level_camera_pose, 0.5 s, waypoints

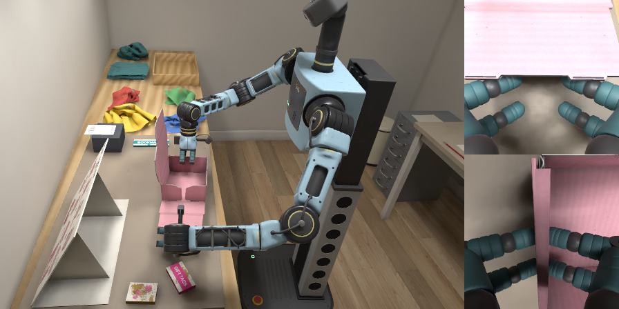R -107 828 1104, 1 98 -19, 3 -19 -98, 2, tips 19 -9 106, 19 9 107, -19 9 106, -19 -9 106. L -89 841 749, -3 74 67, 100 0 4, 35, tips 19 25 110, 19 -25 110, -19 -25 110, -19 25 110. Base. Camera 1669, 5 57 82, 100 -8 0
R473707526501598481503481402002t500500500i500500500m500500500r500500500 L478710437497574567600500504035t500500500i500500500m500500500r500500500 B500500500

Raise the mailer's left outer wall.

R473709525501600498503498400000t500511492i500482484m500483485r500517487 L477707443496570572600506499035t500501500r500500499
